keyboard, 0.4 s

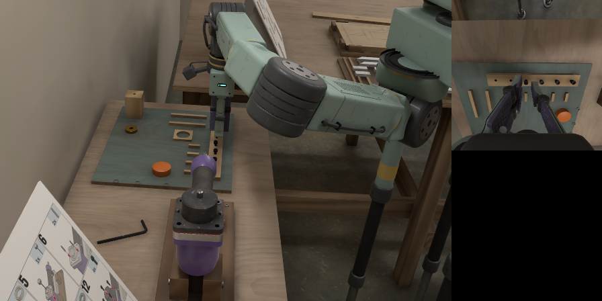R 23 596 1075, 0 100 -1, -3 -1 -100, 17. Camera 666, 3 52 85, 100 -6 0

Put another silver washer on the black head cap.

> a26 r61 s38 i5
